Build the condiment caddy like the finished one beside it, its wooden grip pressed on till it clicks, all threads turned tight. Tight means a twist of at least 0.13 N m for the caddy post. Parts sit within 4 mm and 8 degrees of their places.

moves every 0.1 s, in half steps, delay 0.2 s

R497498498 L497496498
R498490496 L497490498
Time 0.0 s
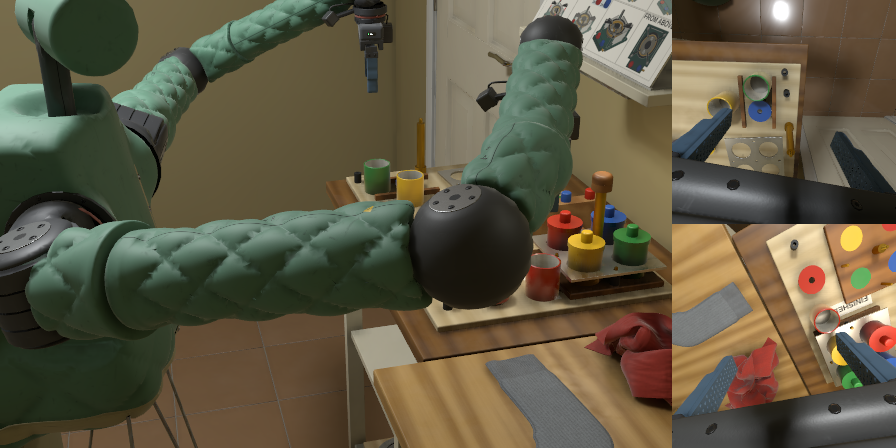C525 R573632555500600500499500600110e528593438 L515632708500600501499499600110e408632744

R499476497e506486510 L497476498e504472500
R498460499e506468510 L498460496e504454500
R497452498e506460510 L498452496e504444500
R495458497e506466510 L497458498e503450499
R498472496e507478511 L498472499e503462499
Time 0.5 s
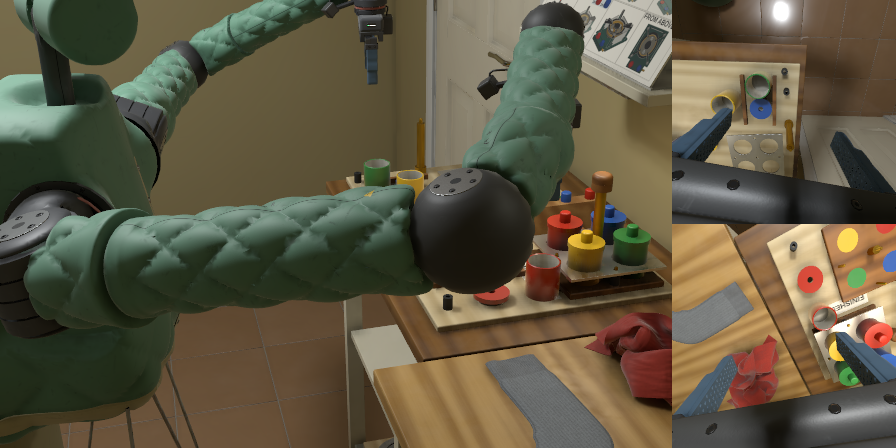C525 R573625555500600500499500600110e528587438 L515625708500600501499499600110e408625744

hold
L499494497
hold
hold
hold
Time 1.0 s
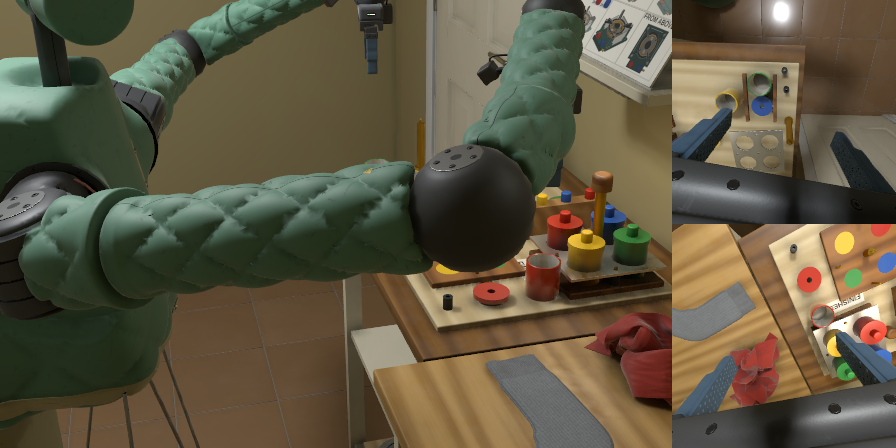C525 R573622555500600500499500600110e528583438 L516622708500600500499500600110e408621744

R478496471 L524506487
R459496440 L557518476500500500460
R448496415 L577530464501498498460
R441498407 L586542458501498498460
R440498406e455508420 L586554453501498498460
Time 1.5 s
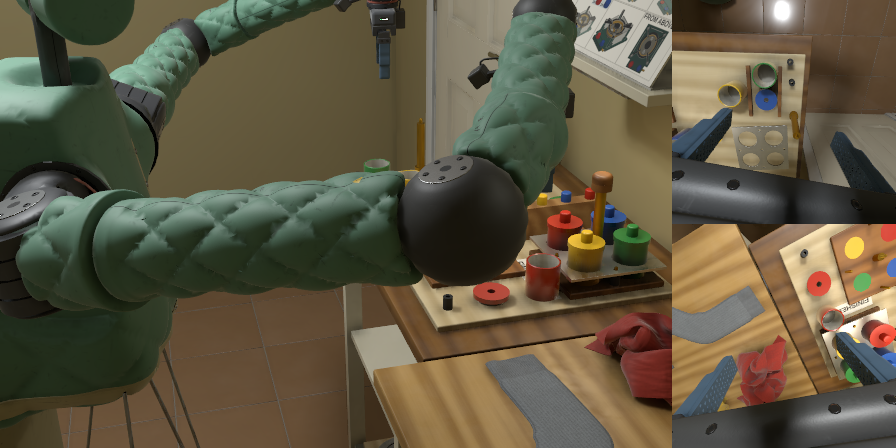C525 R568621547500600500499500600110e525584431 L524625705500600500499500600108e411615744

R437496407e449506418 L586560453499496497460
R436496408e447510422 L578562451499496497500
R437496406e443518420 L576566447500494496500
R439498408e441520423 L570568449500486493500
R438498405e434516423 L569572455500478488500
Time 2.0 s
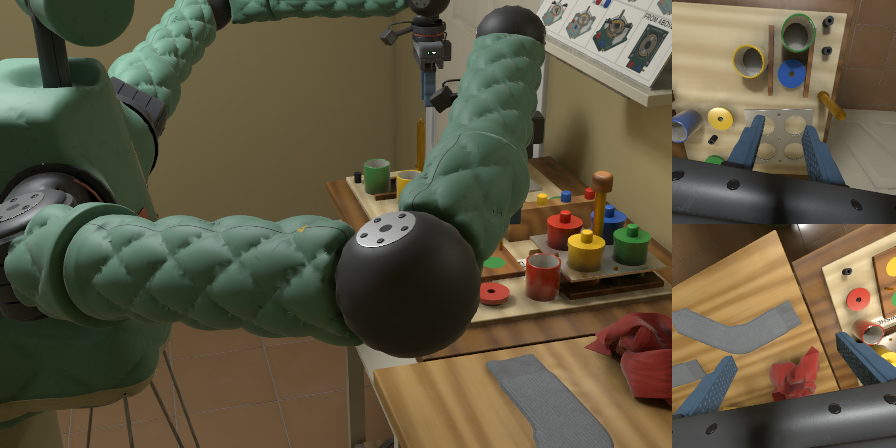C525 R552622523500600500499500600110e511586407 L546640693500600501496499600036e426593741

R436498404 L564566464501470487500
R437496407 L556556468502466485500e565480476
R437496407 L557550464503464483500
R439496408 L562550455505464484500
R438498405 L574554446505466487500
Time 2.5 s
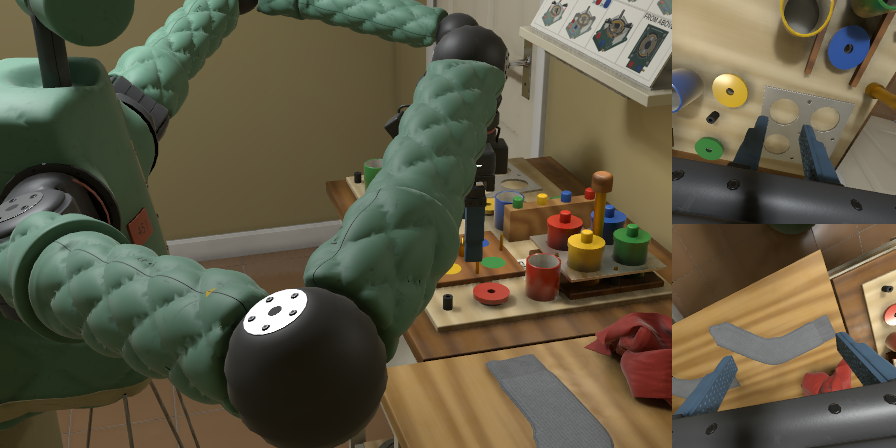C525 R536622498500600500499500600110e491590385 L563658683510599504472499596036e443583735

R441500407e409522441 L578552444504474489500
R440498406e403522444 L583548440503480490500
R439496408e401528448 L576536438502486492500
R437496407e396534452 L560522443502492497500e597476432
R437498407e395534458 L537512454e571470440
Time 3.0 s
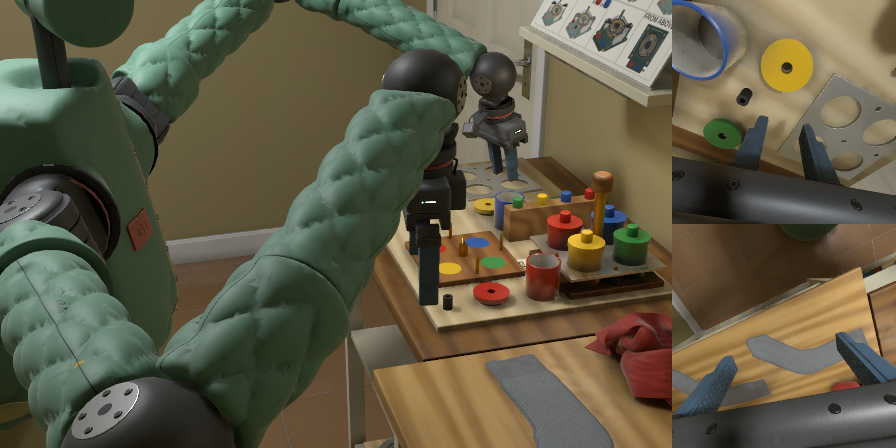C525 R519622471500600500499500600110e459598364 L585673667518598512448499586036e472574719

R435496405e390536462 L519502472e546478458
R438496409 Le524494479
R448496427
R461498444 L498500503
R481498470
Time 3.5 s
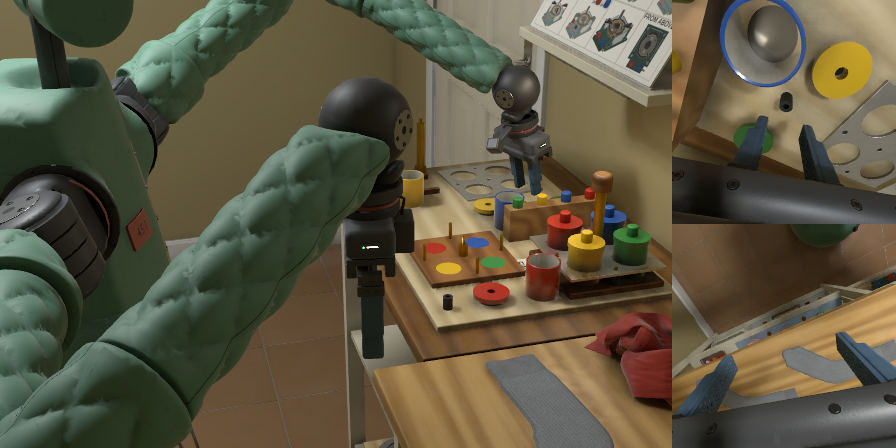C525 R504622447500600501499499600110e429608354 L591674661518598512447499585036e480569712

hold
R499496502
hold
hold
hold
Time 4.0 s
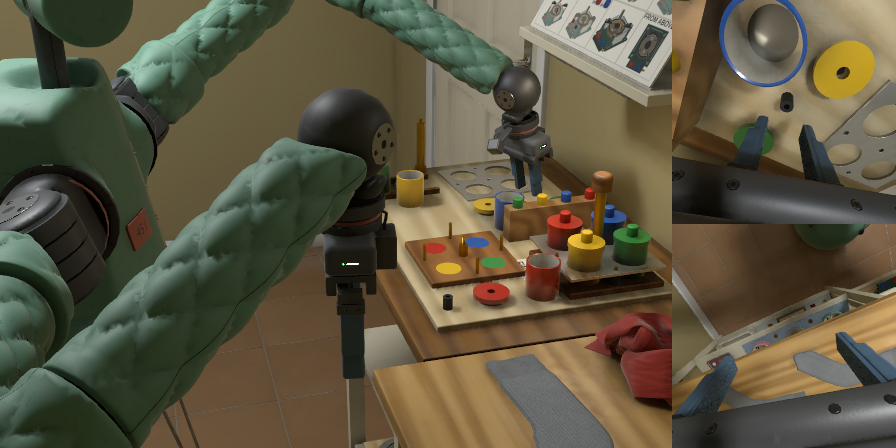C525 R502622443500600500499500600110e423609354 L591675661518598512447499585036e480569711

R496496502 L495496501
R495494504 L493494503
L495494504
hold
hold
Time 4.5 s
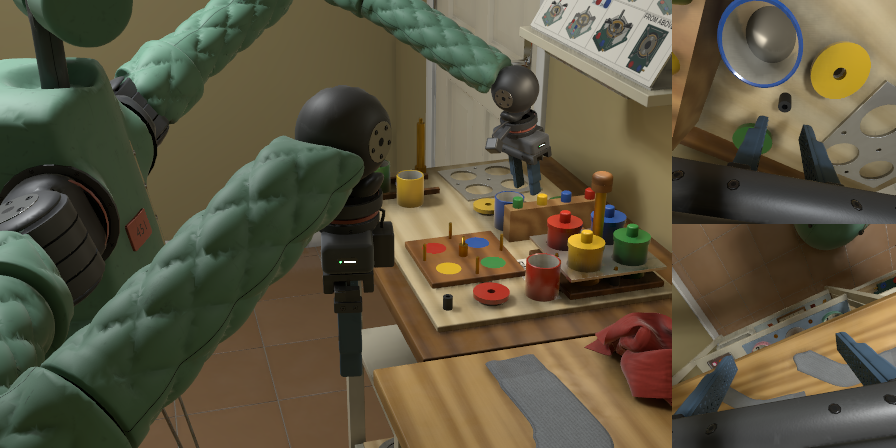C525 R501621443500600500499500600110e424609354 L590674661518598512447499585036e479569712

hold
Le512494488
Le515472474
Le520454463
L498496499e522448455
Le524450452
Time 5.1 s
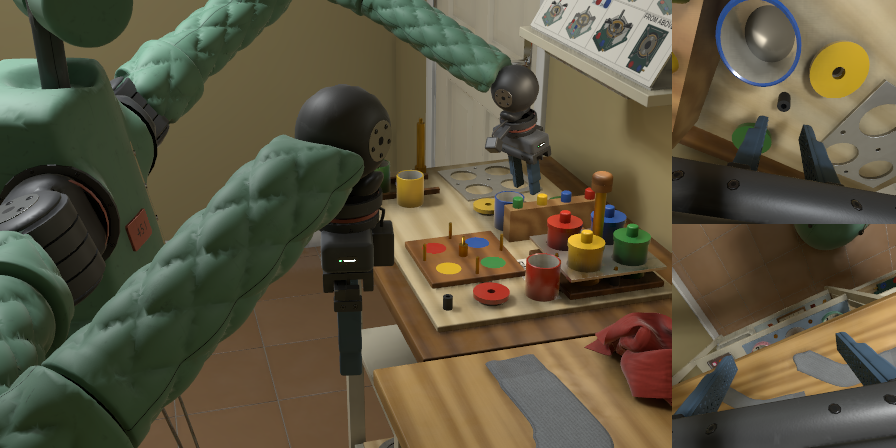C525 R501621443500600500499500600110e424609354 L590675661518598512447499585036e480566710

Le521454452
hold
hold
hold
L498498503
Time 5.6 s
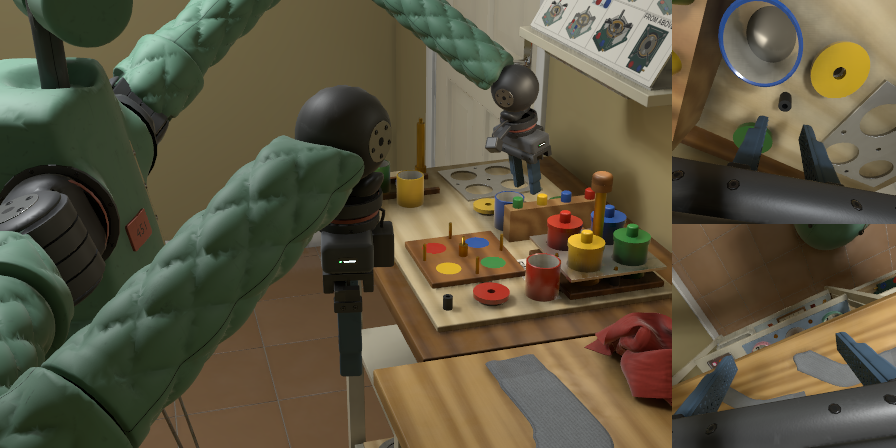C525 R501621443500600500499500600110e424609354 L590674661518598512447499585036e482554701

hold
hold
L477492514500492500500
L451482536497480501500
L428474555495470504500e448488532
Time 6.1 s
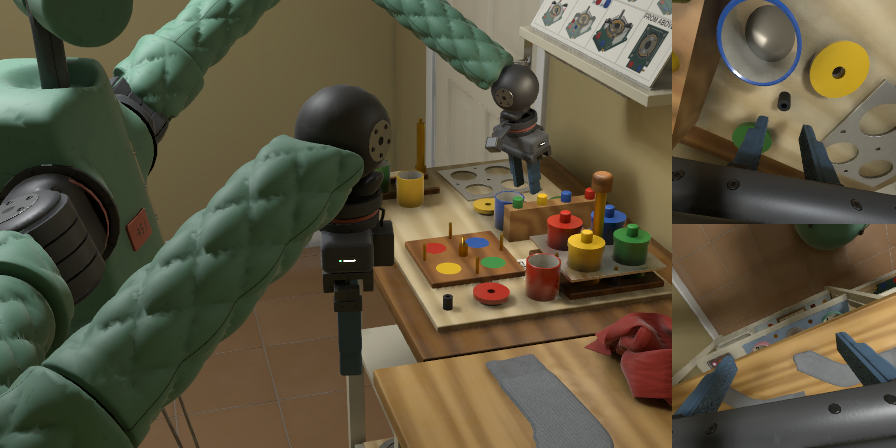C525 R501621443500600500499500600110e424609354 L590674661518598512447499585036e481553702

L416470566494464506500e438488538
L412468569494462506500
L412470566494462506500
L412472566494462506500
L413470567494462506500
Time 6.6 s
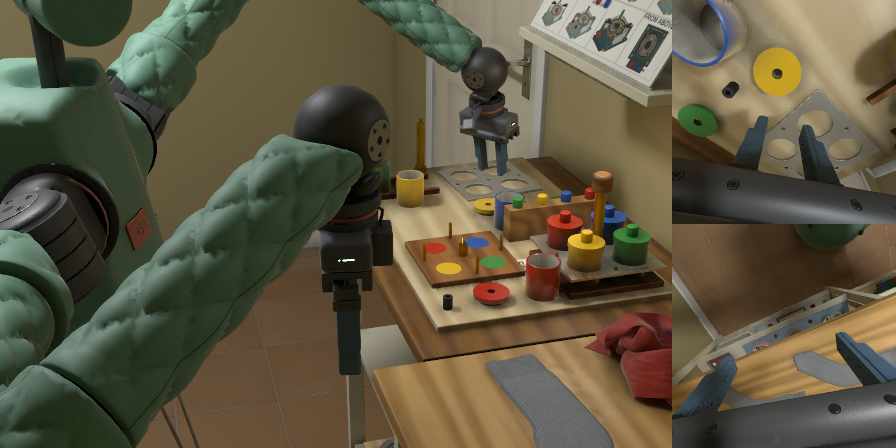C525 R501621443500600500499500600110e424609354 L570668676511599512425500566036e460550714

L412470566492462505500
L409470567492462505500
L412476566492462505500e410514535
L415482564492464505500e418502521
L415492564493464503500e421492511
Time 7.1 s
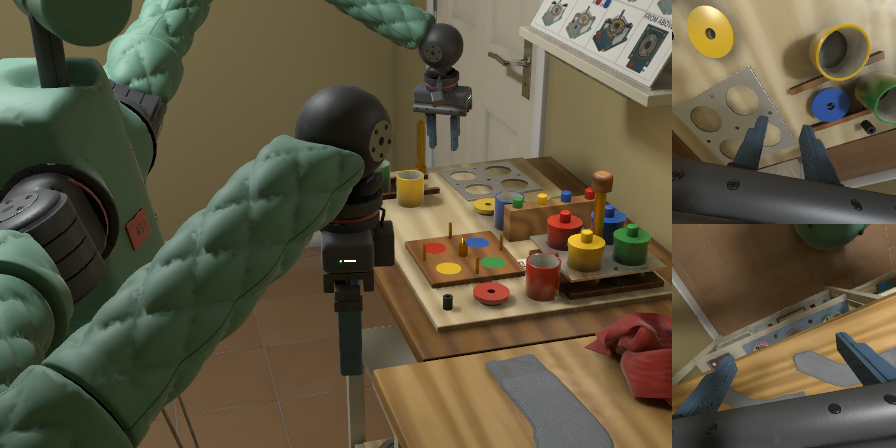C525 R501621443500600500499500600110e424609354 L547661693504600508407501536036e433554726

L413500564493462503500e419494510
L417522560495464501500e434504509
L429550553495468501500e456512511
L449568539495478501500e484520511
L473570521497488501500
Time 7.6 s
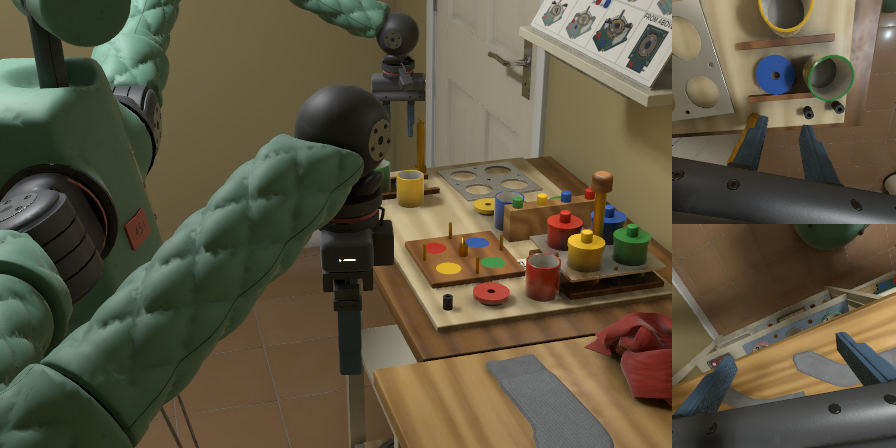C525 R501621443500600500499500600110e424609354 L526663709501600502400501505036e412554729

L491548507
L497518501
hold
hold
hold
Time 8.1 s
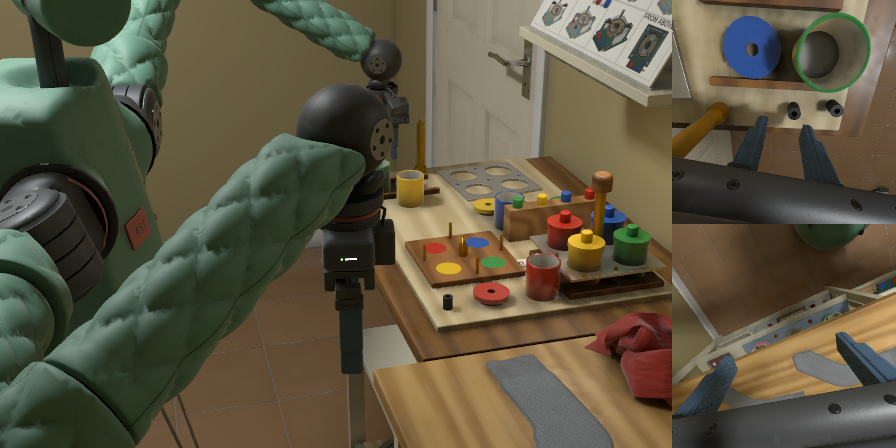C525 R501621444500600500499500600110e424609354 L521676713500600500400500496036e412558731

hold
hold
L502500497
hold
hold
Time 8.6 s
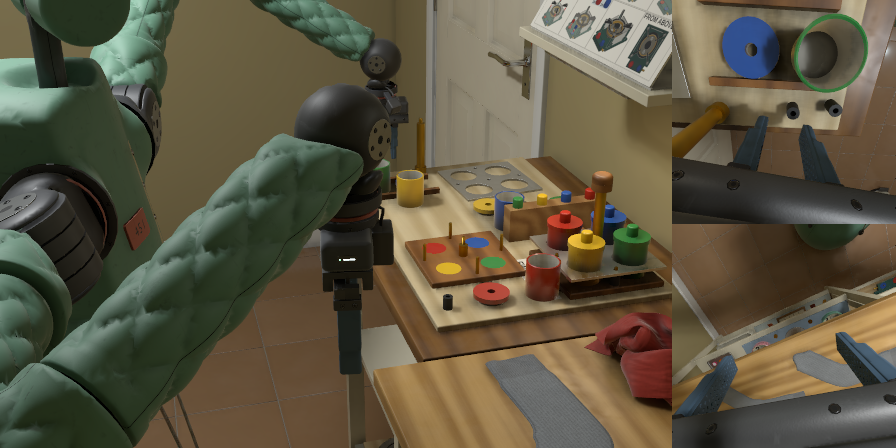C525 R501621444500600500499500600110e424609354 L521675713500600500400500497036e413558731

hold
Le507512504
Le495534516
Le487554525
Le484564527
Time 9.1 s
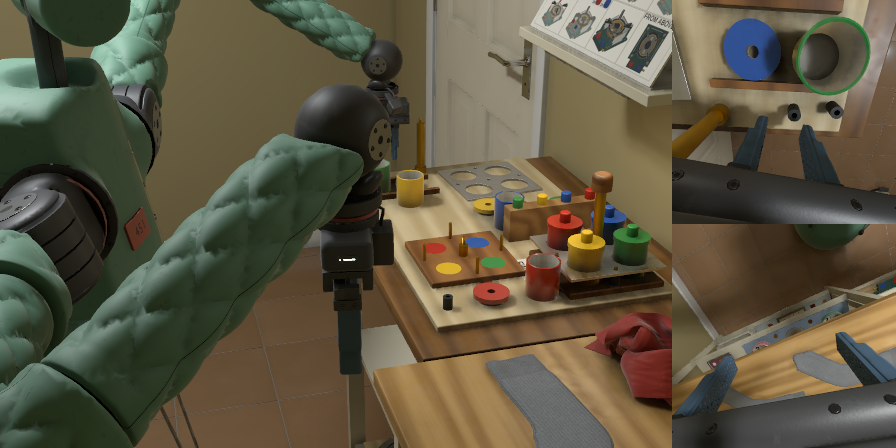C525 R501621443500600500499500600110e424609354 L521676712500600500400500497036e413558731

Le485564526
Le488566523
Le489564522
Le490562520
Le491562518
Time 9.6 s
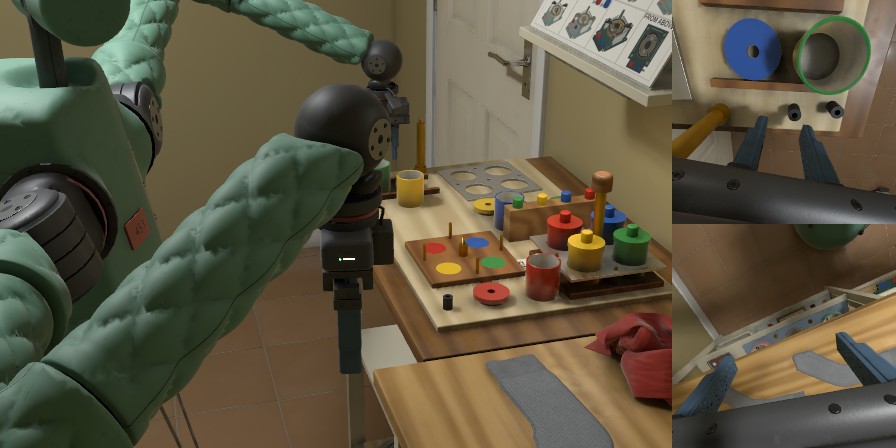C525 R501621444500600500499500600110e424609354 L521676712501600500400501497036e407572737

L497498498e492562516
Le496560514
Le497556512
Le498550511
Le501550510
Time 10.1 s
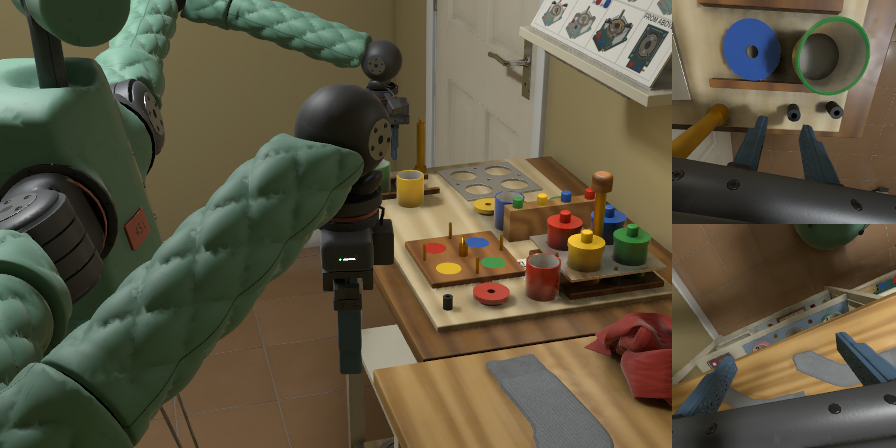C525 R501621444500600500499500600110e424609354 L521676712501600500400501496036e403587741

Le499546509
Le500542507
Le503544507
hold
Le504534505
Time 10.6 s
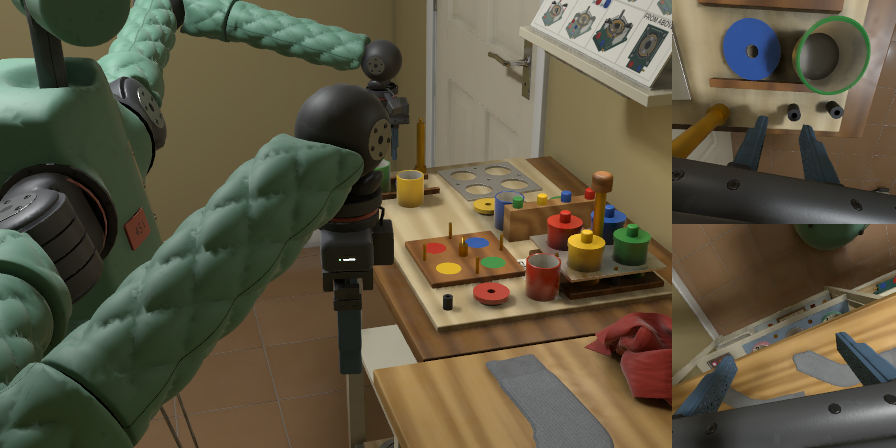C525 R501621444500600500499500600110e424609354 L521676712501600500400501496036e401596743

hold
Le505532503
Le507536504
hold
L498496499e508526502
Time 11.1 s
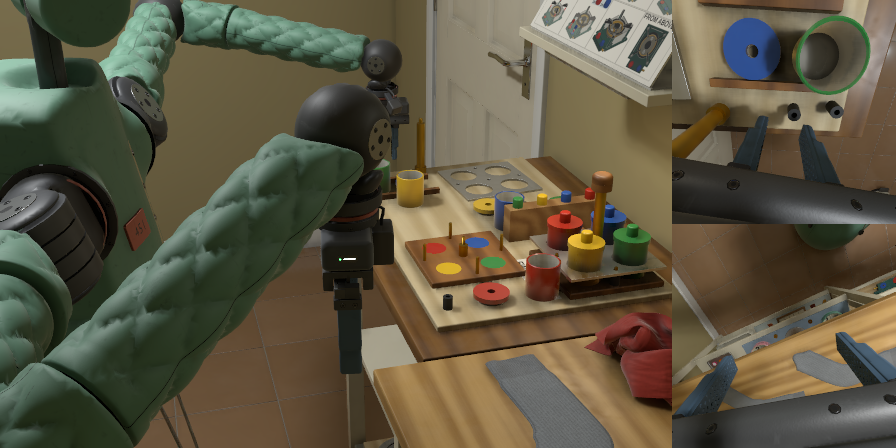C525 R501621444500600500499500600110e424609354 L521676712501600500400501496036e400600743

Le506524501
hold
Le508522502
hold
L498496499500500500500e508526502
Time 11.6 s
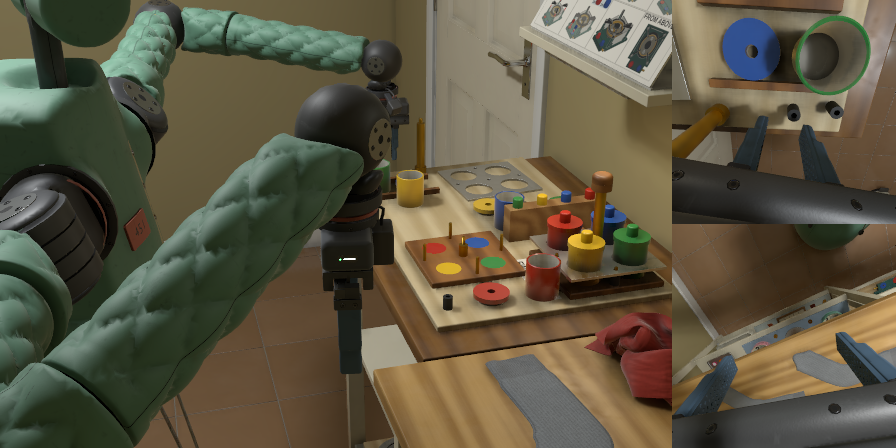C525 R501621444500600500499500600110e424609354 L521676712501600500400501497036e400605744

Le506520501
hold
Le508518502
hold
hold
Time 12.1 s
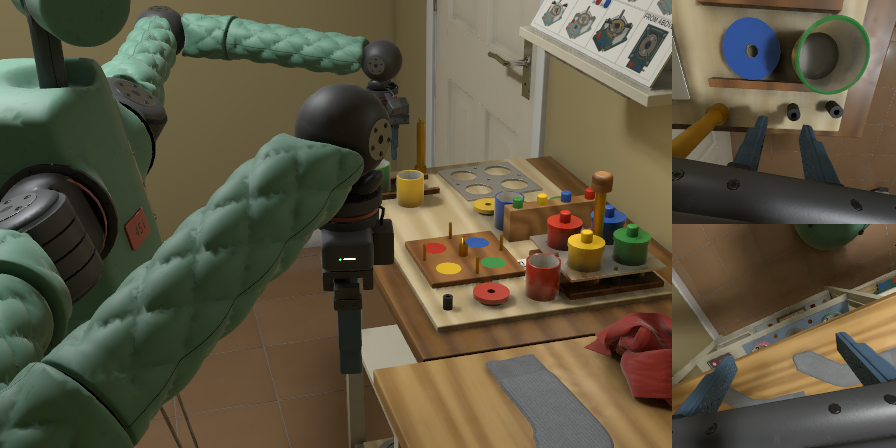C525 R501621444500600500499500600110e424609354 L521676712500600500400500496036e399609744

Le508514502
hold
Le508516502
hold
Le508514502
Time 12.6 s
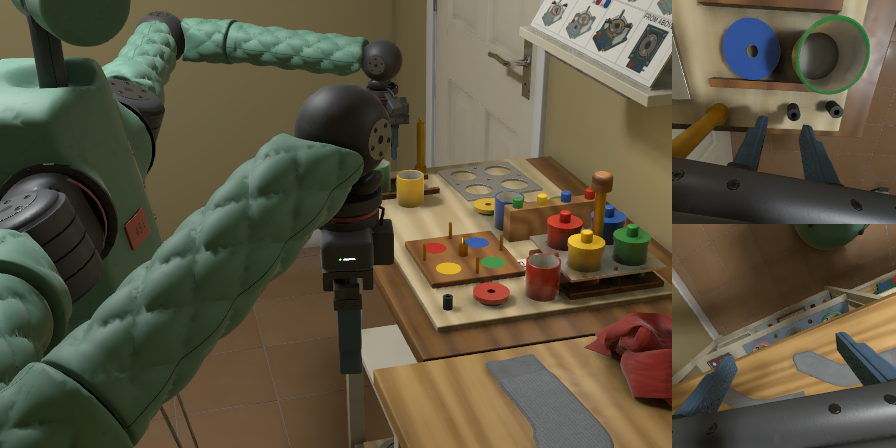C525 R501621444500600500499500600110e424609354 L521676713500600500400500496036e399612744

hold
Re507500500 Le509514501
hold
hold
Re507500500 Le509512501
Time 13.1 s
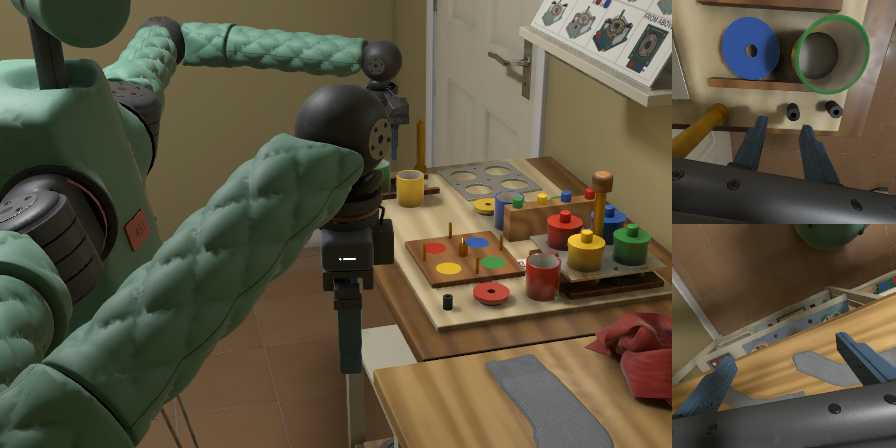C525 R501621444500600500499500600110e424609354 L522676713500600500400500496036e399615744

hold
hold
Re507498500 Le507512500
hold
hold
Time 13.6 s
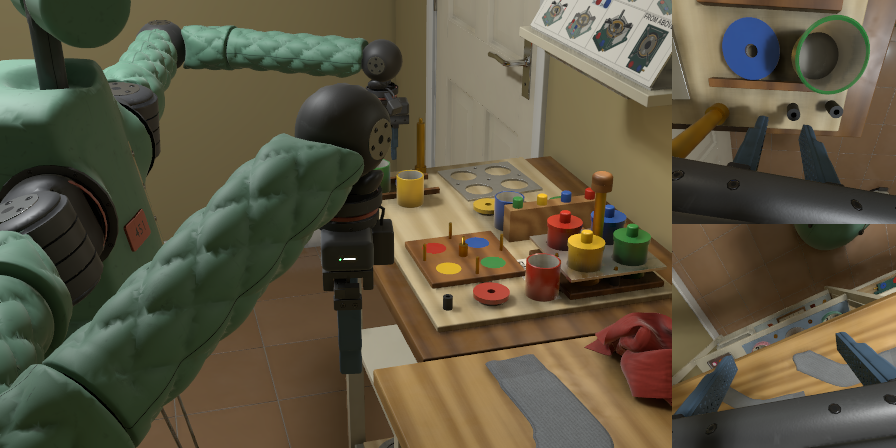C525 R501621444500600500499500600110e425610354 L521676712500600500400500496036e399617744

hold
hold
hold
L489478496500510500500
L476460493500522500500
L460456490500530500500
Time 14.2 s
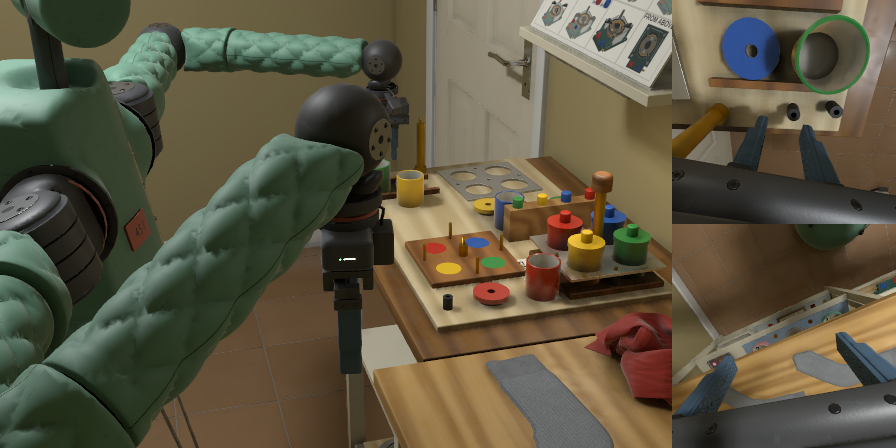C525 R501621444500600500499500600110e425610354 L521676713500600500400500496036e399618744

Re507500500 L447464487500534500500e463510496
L444478485500534500500
L449492488500534500500
L457520491500536500500
L467544492500534500500
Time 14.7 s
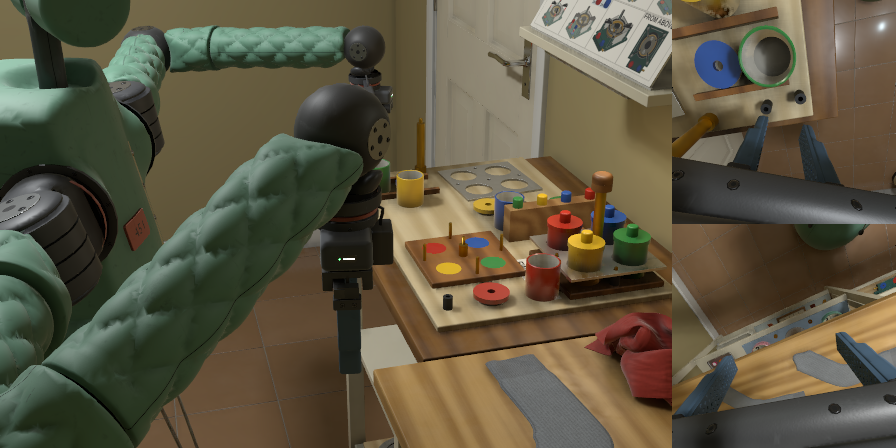C525 R501621444500600500499500600110e425610354 L511667710501600500403501522036e389619744

L481564496500524500500
L492572498500516500500
L498562499e509502501
L498542499e509508501
L496540500501500503500e511506502
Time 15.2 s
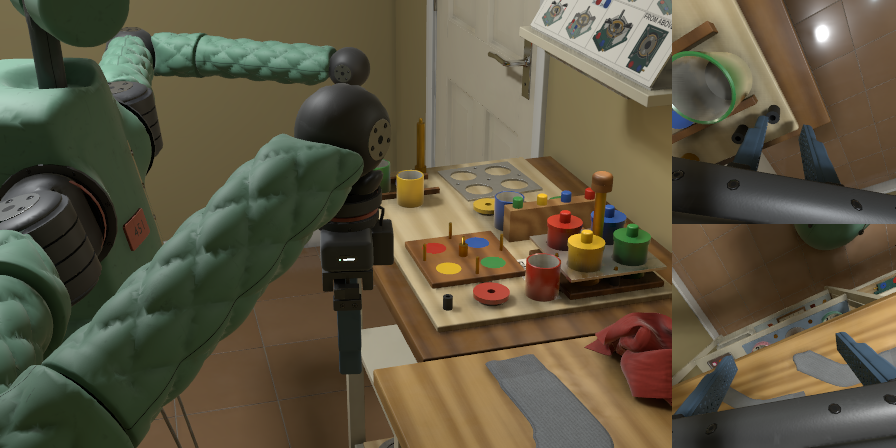C525 R501621444500600500499500600110e425610354 L505681708501600500412501547036e383619743

L496540502501500505472e517498503
hold
hold
hold
hold
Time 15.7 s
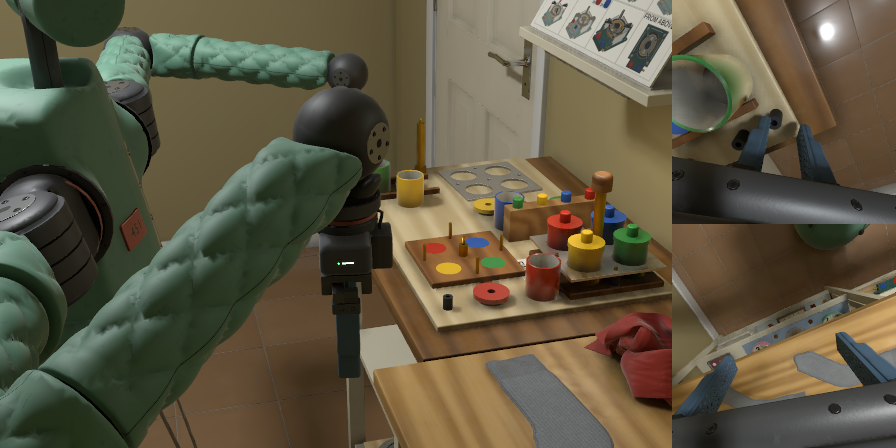C525 R501622443500600500499500600110e425609354 L506681708504600500412503547020e383620743

hold
hold
L487542506503500507505
hold
hold
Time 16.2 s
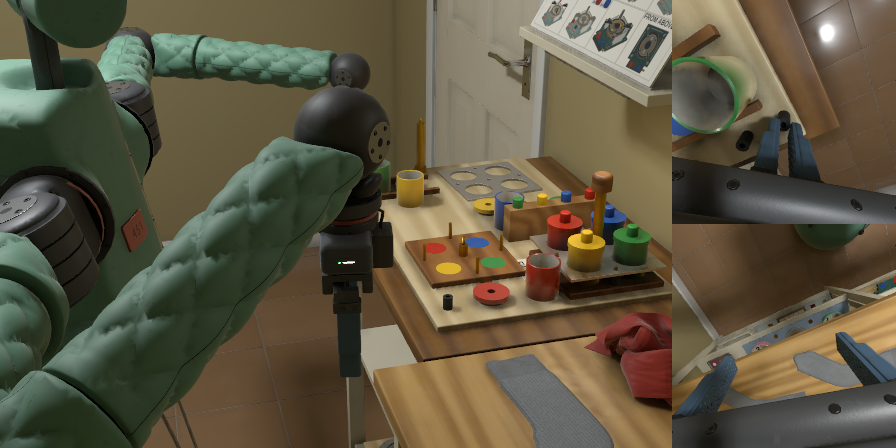C525 R501621443500600500499500600110e426609354 L506681708503600499412503547011e383620743

hold
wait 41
L486540508503498511500
L484540507505498515517
hold
hold
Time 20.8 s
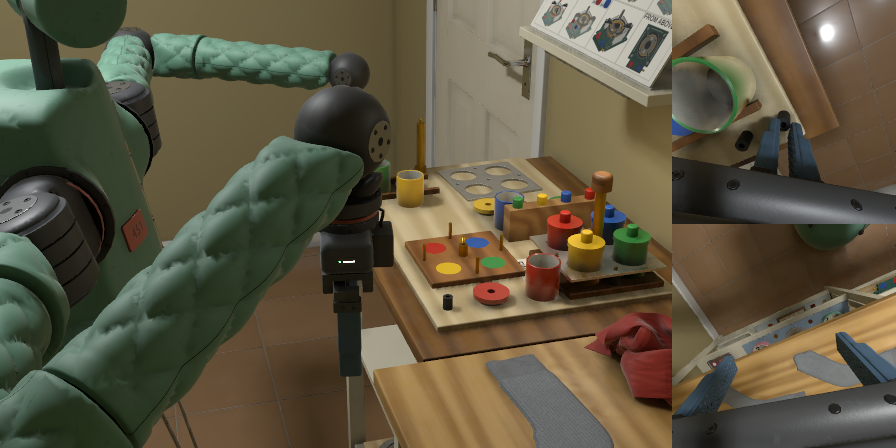C525 R501621443500600500499500600110e426609354 L506681708502600499412502547011e384620743

L490542506
L493538503
L493518503502502508500
L495498504502506508500
L495486509502514504500
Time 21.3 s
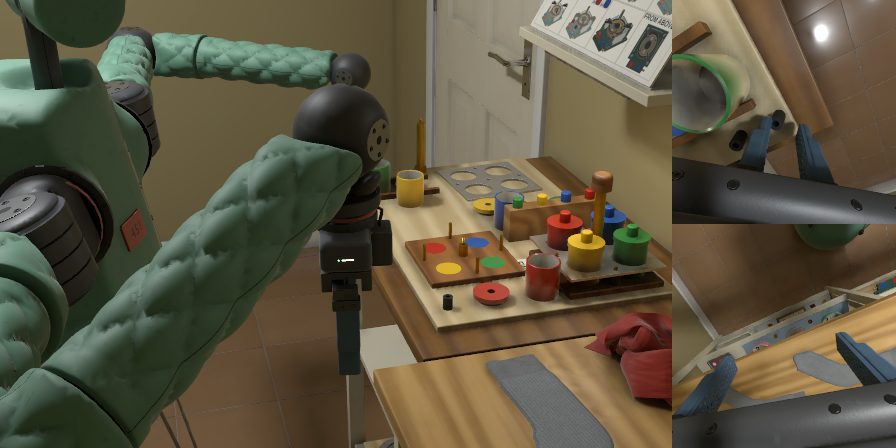C525 R501621443500600500499500600110e426610354 L505681708499600500412499547028e384620743

L495480513502522501508
L491492511502522501500
L494508506500516500500
L497512501
hold
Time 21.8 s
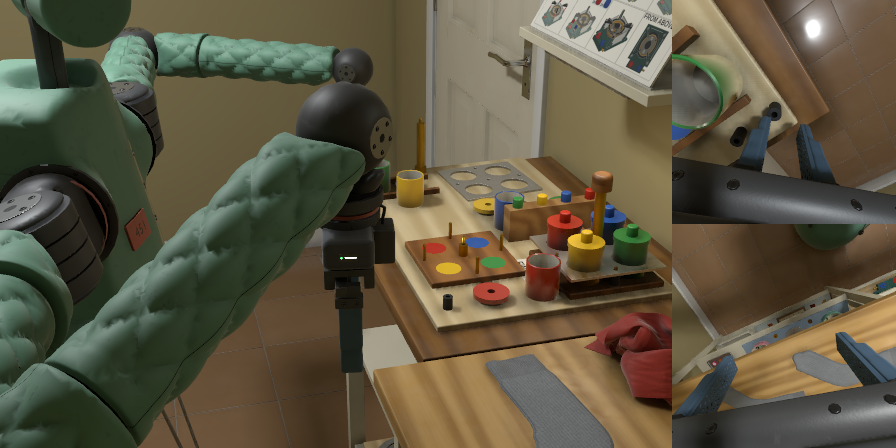C525 R501621444500600500499500600110e425610354 L504679711497600501420497560036e384619743

hold
hold
hold
hold
L504512498499500497500
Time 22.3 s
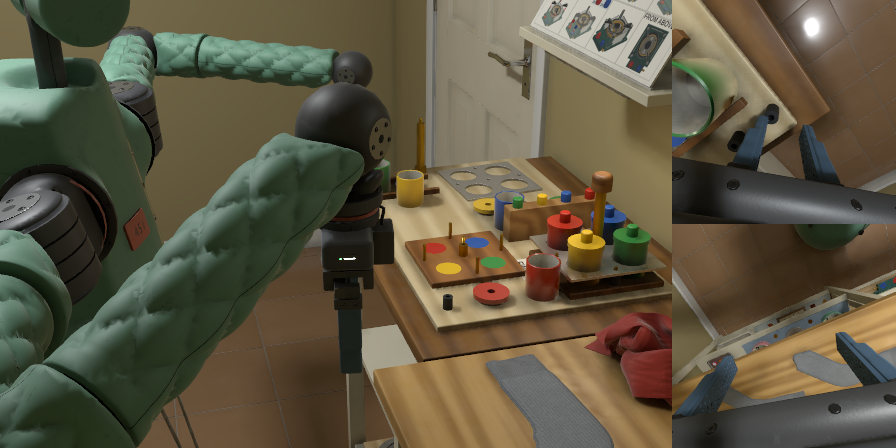C525 R501621444500600500499500600110e425610354 L504681711497600501421497561036e384619743

L510522494499500495500
L508534495
L501542498e513506501
Re497494501 L495542504
L489536507502502504470
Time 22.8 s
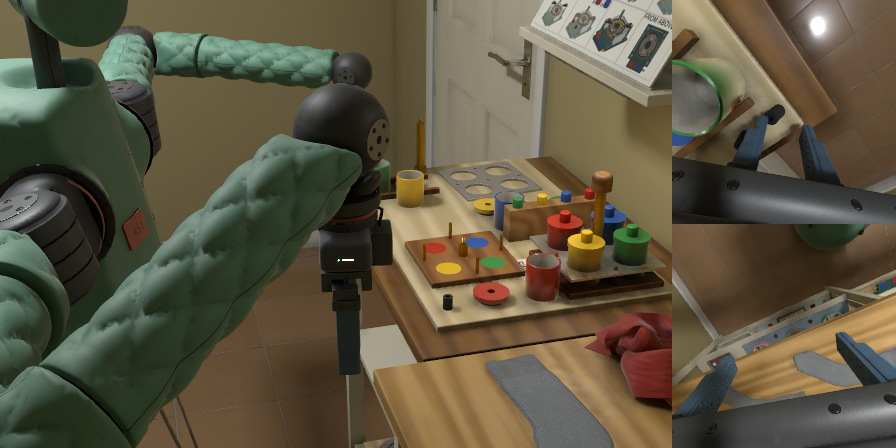C525 R501621443500600500499500600110e425610354 L507681710501600499421502561038e385619743

L493504503502502501500
hold
hold
hold
L501502498
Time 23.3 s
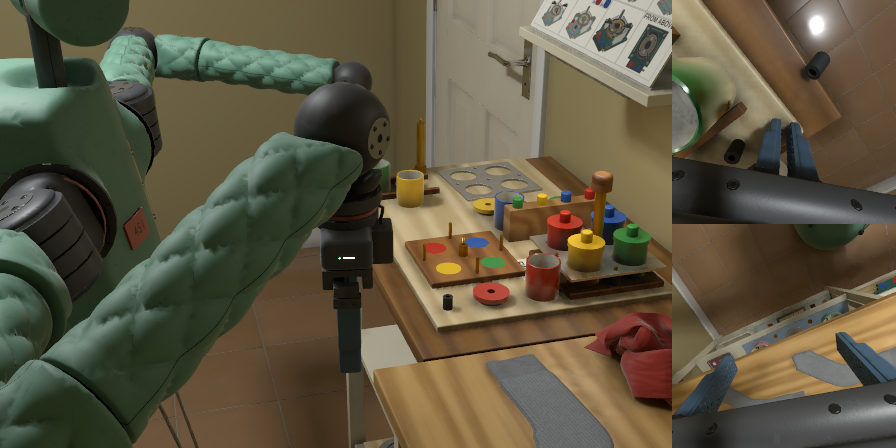C525 R501621444500600500499500600110e424609354 L505686711500600500421500562005e384619743

hold
hold
hold
hold
hold
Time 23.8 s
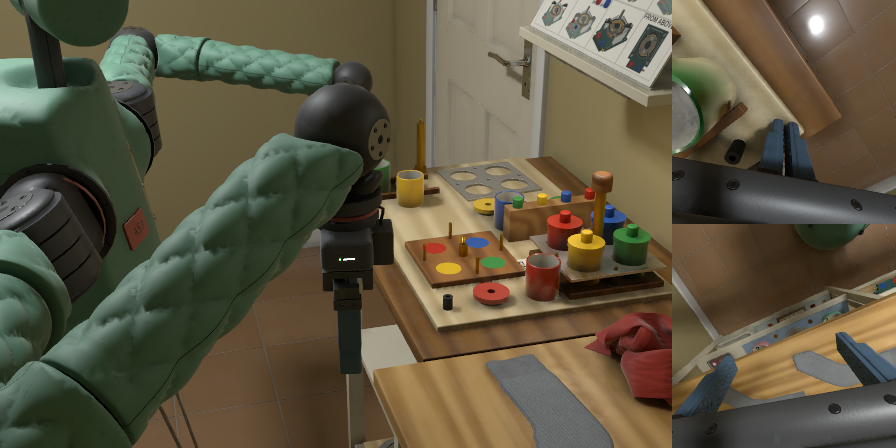C525 R501621444500600500499500600110e424609354 L505686711500600500421499562005e384619743

hold
hold
hold
hold
hold
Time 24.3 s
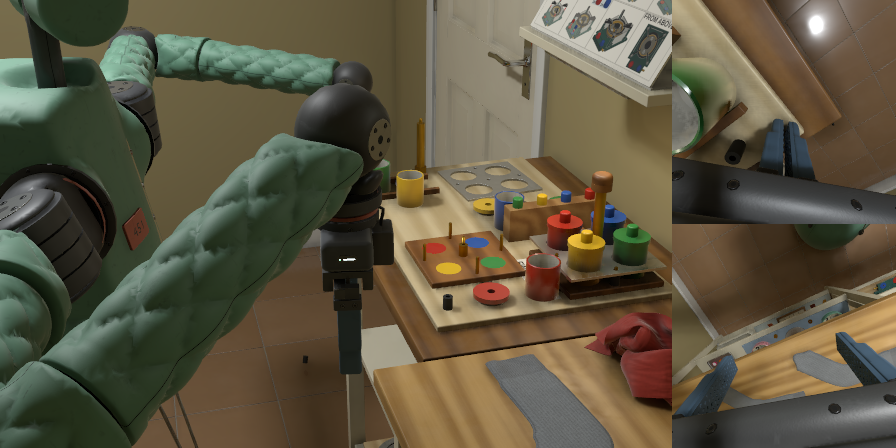C525 R501621443500600500499500600110e424609354 L505686711499600500421499562004e384619743

hold
hold
L501500498500500500524
hold
hold
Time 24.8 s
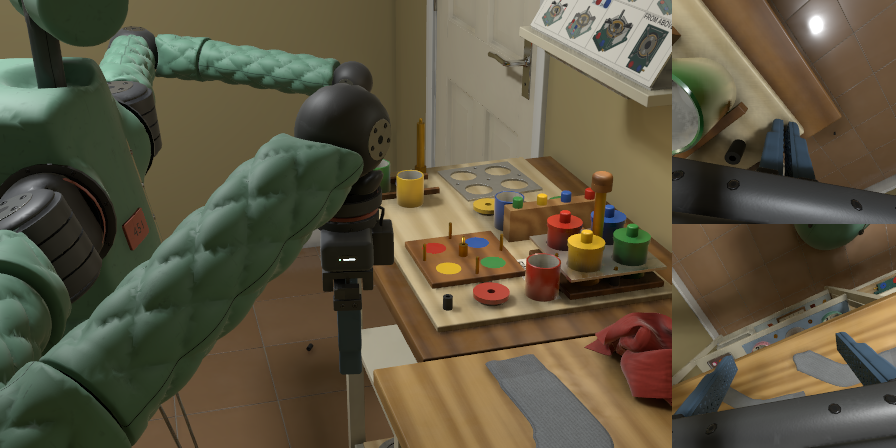C525 R501621443500600500499500600110e424609354 L505686711499600500421499562004e384619743

hold
hold
hold
L502496497
L502478497
L499456497
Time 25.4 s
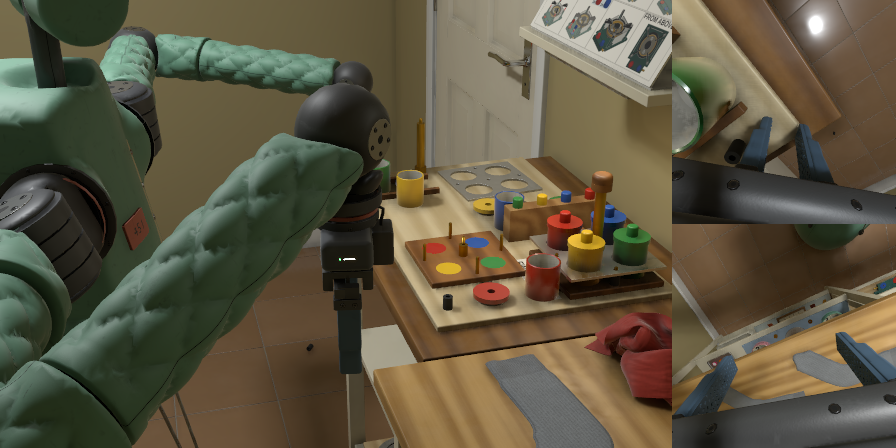C525 R501621444500600500499500600110e424609354 L505686711499600501421499562028e385619743

L497434498e500504500
L497432498500500500508e504508500
L498462499
L498500499
L498512499500500500500
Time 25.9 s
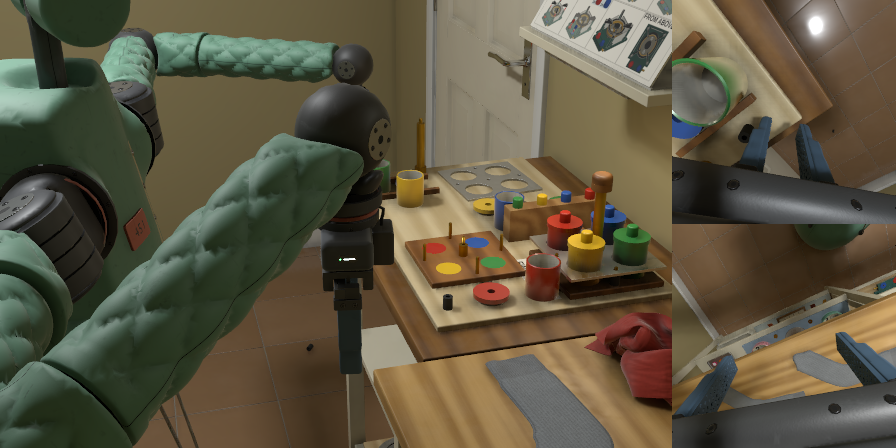C525 R501621443500600500499500600110e424609354 L506674710499600500421499562034e384620743

hold
hold
hold
hold
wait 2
B499503500
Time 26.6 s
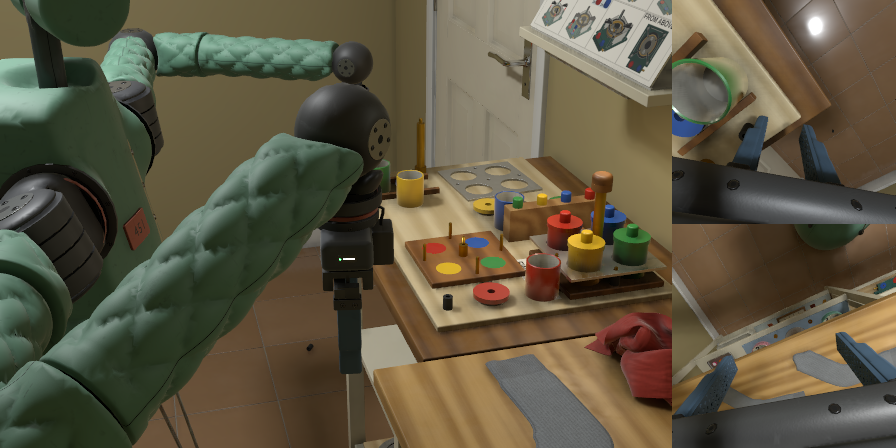C525 R501621444500600500499500600110e424609354 L505676710499600500421499562036e384620743

B499508500
B498514500
B496520500
B495525499
B494531499
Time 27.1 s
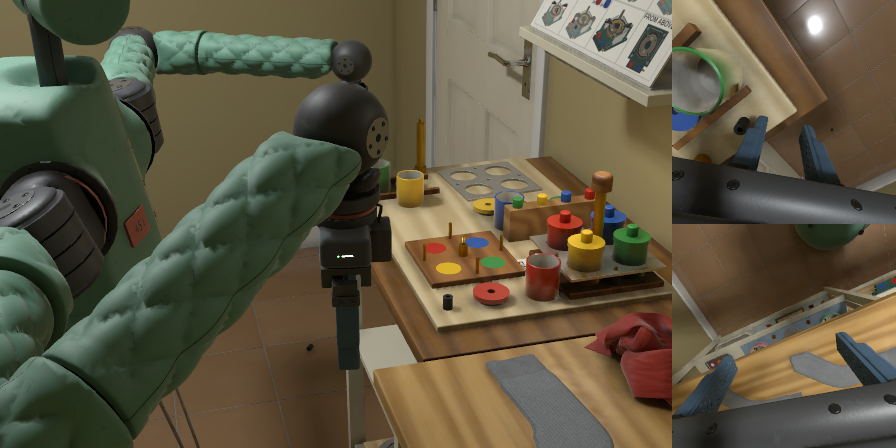C525 R500621448500600500499500600110e423609359 L505675715499600501421499562036e383620748

B493536499
B492541500
B492545500
B491550499
B490553499
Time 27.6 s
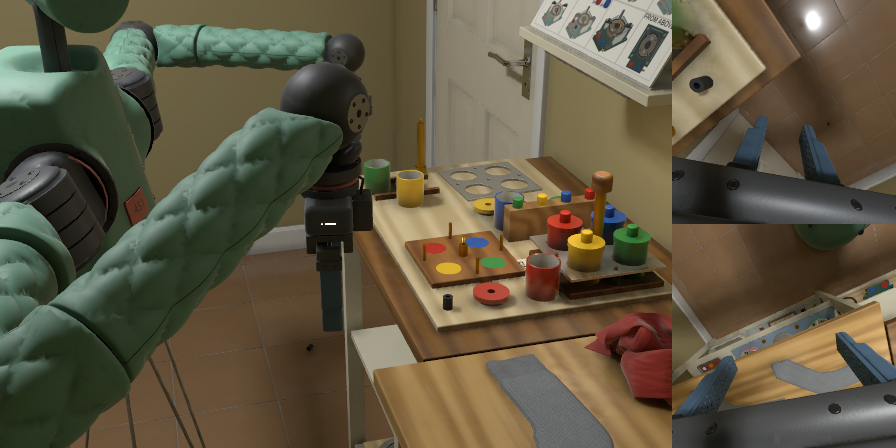C525 R496621468500600500499500600110e419609379 L501675735499600500421499562036e379620768

B489558499
B489559499
B488561499
B488564500
B488566499
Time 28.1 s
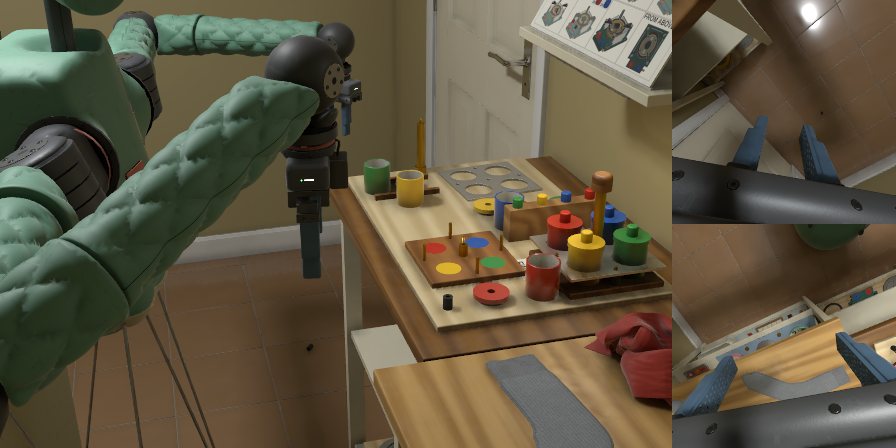C525 R490621495500600500500500600110e413609402 L496676762499600500422499562036e375620792

B488565499
B487566499
B487565499
B488564499
B488565499
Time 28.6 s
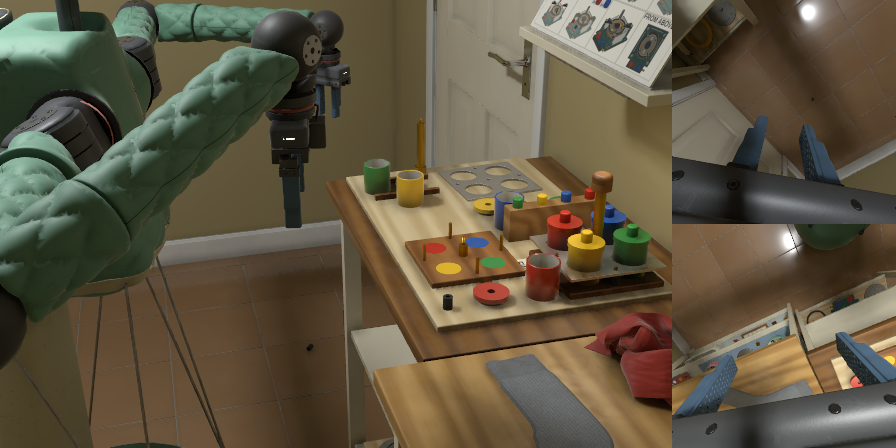C525 R482621533500600500500500600110e405609443 L489676799499600500422499562036e368620833

B488562499
B489558499
B490556499
B490552499
B491549500
